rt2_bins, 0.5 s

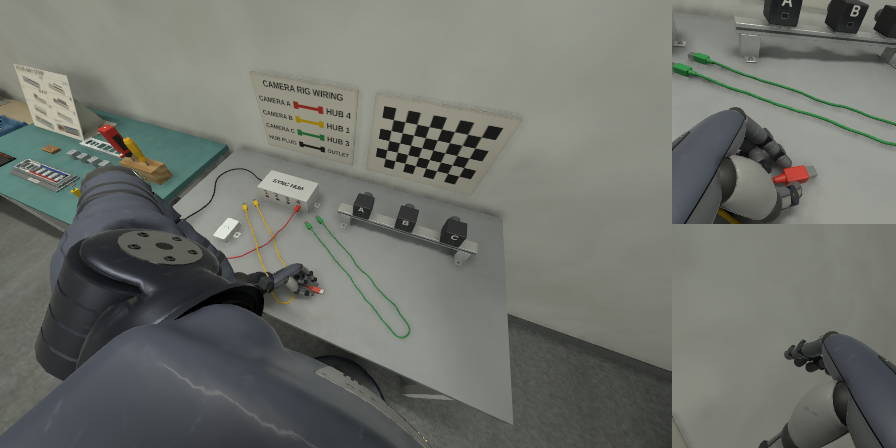R 499 -329 455, 76 47 -45, 64 -66 39, 96, tips 15 -12 123, 21 106 124, 4 106 125, -13 107 122, -28 104 102. L 286 250 16, 17 -71 -68, -97 -24 0, 6, tips 15 -31 124, 15 -62 125, 6 -44 74, -10 -40 66, -21 -39 59. Base. Head 34 53. Camera 111 42 695, 50 34 -80, 56 -83 0

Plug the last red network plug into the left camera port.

0 128 128 128 128 128 128 0 128 128 128 128 128 128 128 128 128 128 128 128 128 128 128 128 128 128 128 128 128 255 129 119 125 130 138 125 128 128 126 128 128 126 128 128 127 128 128 128 128 128
